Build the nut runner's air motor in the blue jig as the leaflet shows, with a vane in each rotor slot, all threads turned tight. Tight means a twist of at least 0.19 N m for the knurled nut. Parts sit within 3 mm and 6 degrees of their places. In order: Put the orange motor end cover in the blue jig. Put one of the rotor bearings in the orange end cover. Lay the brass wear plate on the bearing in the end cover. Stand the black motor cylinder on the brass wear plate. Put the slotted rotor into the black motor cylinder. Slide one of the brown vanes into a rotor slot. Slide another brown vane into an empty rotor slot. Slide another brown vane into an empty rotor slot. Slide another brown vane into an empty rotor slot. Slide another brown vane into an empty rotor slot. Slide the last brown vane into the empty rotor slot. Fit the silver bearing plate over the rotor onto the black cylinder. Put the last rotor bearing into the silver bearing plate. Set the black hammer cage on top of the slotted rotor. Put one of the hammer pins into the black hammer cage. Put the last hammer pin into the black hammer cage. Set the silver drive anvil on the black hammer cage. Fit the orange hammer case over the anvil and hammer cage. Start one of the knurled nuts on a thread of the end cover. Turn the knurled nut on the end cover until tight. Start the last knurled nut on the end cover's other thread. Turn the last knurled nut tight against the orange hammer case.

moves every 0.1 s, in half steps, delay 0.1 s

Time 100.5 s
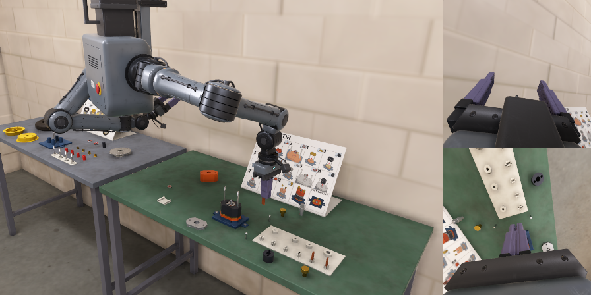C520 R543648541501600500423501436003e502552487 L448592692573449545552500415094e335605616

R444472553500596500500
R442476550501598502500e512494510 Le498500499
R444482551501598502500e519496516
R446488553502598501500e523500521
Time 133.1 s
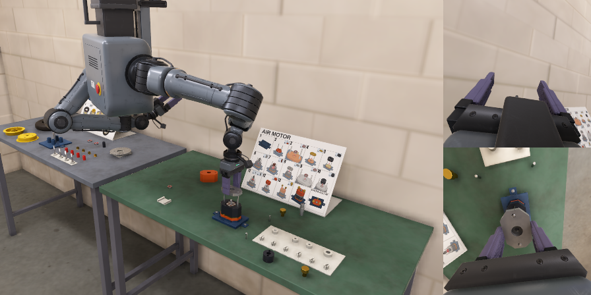C520 R515661571500600500437500422055e518557506 L448592692573449545552500415094e334606616

R500510500
R502510501
R502510501
R500510500
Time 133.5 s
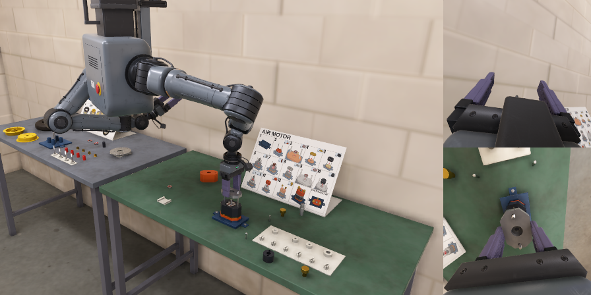C520 R515663571500600500437500422055e519558507 L448592692573449545552500415094e334606616

R500508500
R502508501
R502510501
R500510500
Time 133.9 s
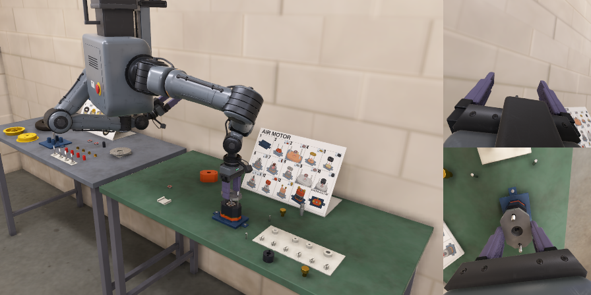C520 R515665571500600500437500422055e519559507 L448592692573449545552500415094e334605616

R500510500
R502510501
R502510501
R502510501
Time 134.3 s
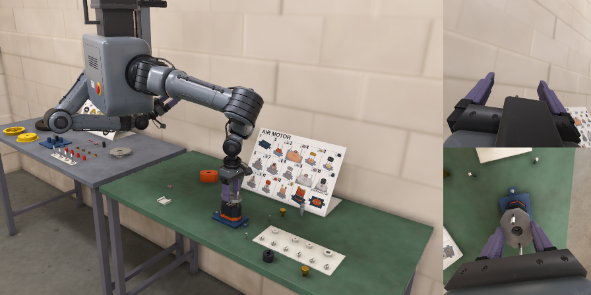C520 R515668571500600500437500422055e519560508 L448592692573449545552500415094e334606616

R502510501
R501510498
R501510498
R500510500
